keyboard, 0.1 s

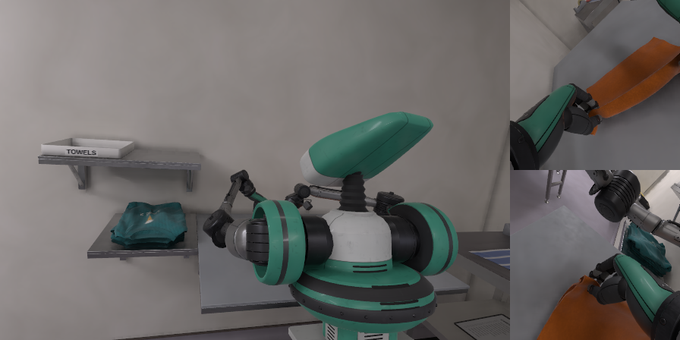R 110 453 974, 4 100 0, -97 3 -22, 0, tips 17 41 123, 26 57 126, 5 56 125, -13 51 122, -27 52 110. L 68 453 1184, 3 100 1, -98 3 -21, 1, tips 16 -42 123, 21 -59 126, 3 -56 125, -13 -51 122, -28 -53 109. Base. Camera 1354, 2 19 98, 100 -9 0

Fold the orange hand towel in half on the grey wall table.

R> d1 r2 w1 L> d2 r3 x1
